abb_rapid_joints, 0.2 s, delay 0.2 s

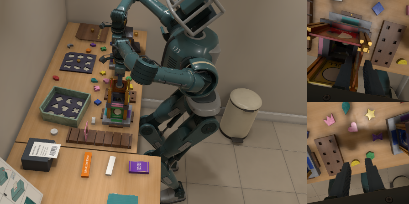R joints 113 52 -102 122 -75 88 79, 368 -188 216, -1 -1 -100, -18 -98 1, 26. L joints 117 23 -109 113 112 -75 73, 367 45 199, -1 0 -100, -18 -98 0, 21. Torso joints 336. Base. Camera 509 1291 1223, -19 -72 -67, -98 15 12
T_ROB_R: MoveAbsJ [113.0,51.6,-101.8,122.2,-74.5,88.4,79.2], vmax, fine, tool0;
T_ROB_R: g_MoveTo 26.1;
T_ROB_L: MoveAbsJ [117.4,22.6,-108.6,112.5,111.5,-74.7,72.7], vmax, fine, tool0;
T_ROB_L: g_MoveTo 20.7;
Set_torso [336.4];
Set_base [0.0,0.0,0.0];

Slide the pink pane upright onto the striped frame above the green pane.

T_ROB_R: MoveAbsJ [112.8,51.6,-101.9,122.2,-74.7,88.3,79.2], vmax, fine, tool0;
T_ROB_L: MoveAbsJ [122.2,24.9,-105.9,109.4,117.5,-80.1,72.5], vmax, fine, tool0;
Set_torso [337.7];
Set_base [-0.1,-0.1,0.0];
